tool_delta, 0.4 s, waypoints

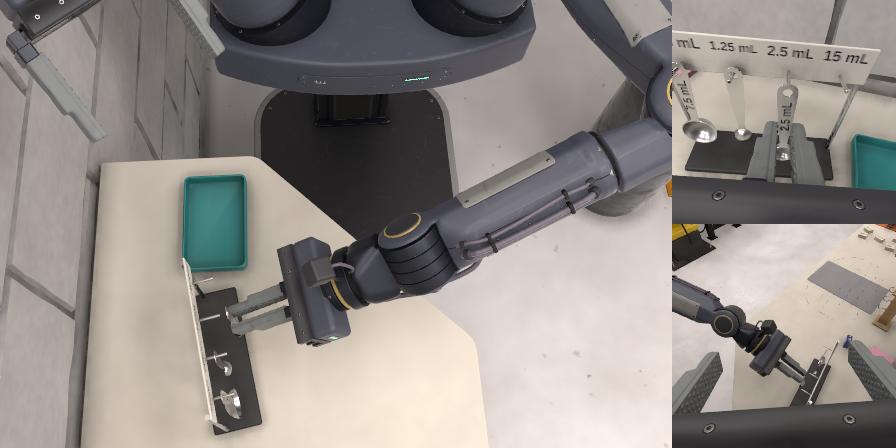R -146 487 307, 54 58 -61, -70 -10 -71, 110. L -107 804 190, -88 44 -21, -23 0 97, 11. Camera 901, 0 93 36, 100 0 0

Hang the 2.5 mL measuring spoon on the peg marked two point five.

L504500517500500500499
